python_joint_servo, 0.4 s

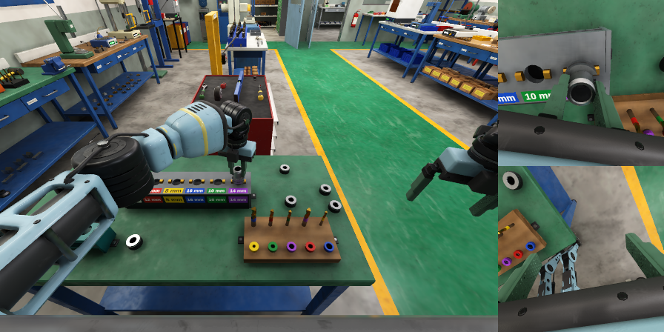R joints 101 80 -85 115 -85 98 -125, 355 -424 257, 1 0 -100, -33 -94 0, 110. L joints 90 0 -88 43 -96 86 -155, 578 39 137, 0 0 -100, -31 -95 0, 30. Torso joints 519. Base. Head 0 42. Camera 92 0 600, 74 0 -67, 0 -100 0
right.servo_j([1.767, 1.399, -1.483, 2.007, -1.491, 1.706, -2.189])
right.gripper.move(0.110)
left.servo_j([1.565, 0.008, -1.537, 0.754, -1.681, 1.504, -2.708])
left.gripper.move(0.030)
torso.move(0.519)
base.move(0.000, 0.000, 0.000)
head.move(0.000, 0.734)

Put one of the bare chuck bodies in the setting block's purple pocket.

right.servo_j([1.766, 1.400, -1.484, 2.007, -1.491, 1.705, -2.190])
left.servo_j([1.552, 0.013, -1.544, 0.768, -1.691, 1.486, -2.698])
left.gripper.move(0.022)
